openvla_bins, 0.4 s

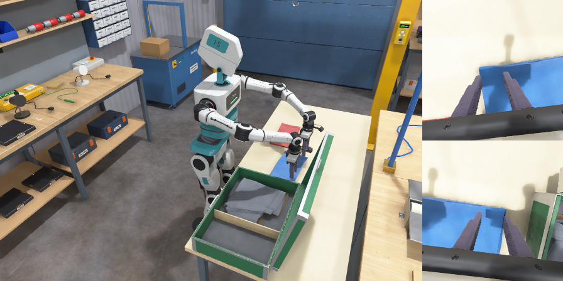R 491 195 1870, 11 79 60, -50 57 -66, 46. L 610 75 2033, 4 86 50, -50 46 -74, 46. Base. Camera 1319, -4 -82 -57

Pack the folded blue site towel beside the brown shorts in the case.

130 137 134 128 128 128 92 129 138 134 128 127 129 92 128 128 128
